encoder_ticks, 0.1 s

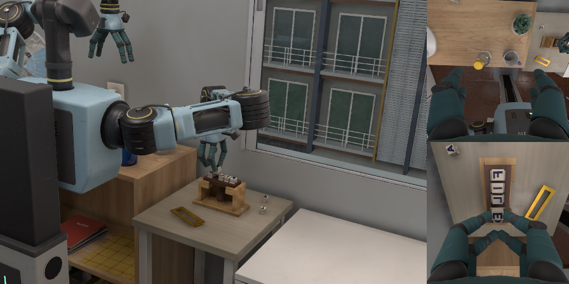R joints 104 49 -108 102 -83 81 53, 478 -210 134, 0 -1 -100, -100 3 0, 13, tips 18 -15 130, 19 15 131, -19 6 128, -19 -6 128. L joints 141 31 -104 82 -48 109 -37, 422 140 445, 0 0 -100, 0 -100 0, 112, tips 19 66 131, 19 -66 131, -19 -66 131, -19 66 131. Torso joints 672. Base. Camera -893 -943 753, 83 44 -33, 48 -88 4
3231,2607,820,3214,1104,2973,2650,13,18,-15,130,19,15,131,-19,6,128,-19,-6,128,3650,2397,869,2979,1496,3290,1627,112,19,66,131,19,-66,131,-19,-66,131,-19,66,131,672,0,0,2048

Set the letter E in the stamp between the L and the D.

3227,2609,817,3217,1100,2968,2652,0,18,-3,126,19,-4,122,-19,-4,123,-19,4,123,3650,2397,869,2979,1496,3290,1627,112,19,66,131,19,-66,131,-19,-66,131,-19,66,131,672,0,0,2048
